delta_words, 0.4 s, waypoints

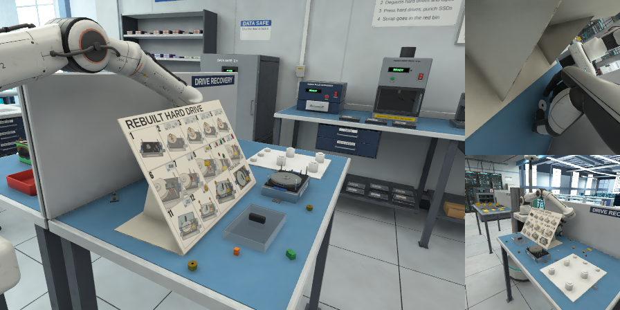R -206 372 813, -25 97 1, -13 -2 -99, 23, tips 24 36 154, 24 98 156, 9 62 105, -14 58 92, -31 57 82. Base. Camera 369, 1 31 95, 100 -4 0

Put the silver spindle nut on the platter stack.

R left 2 down 3 away 1 close 5t500504499i501495499m500500498r500499500l501499500 B500500500
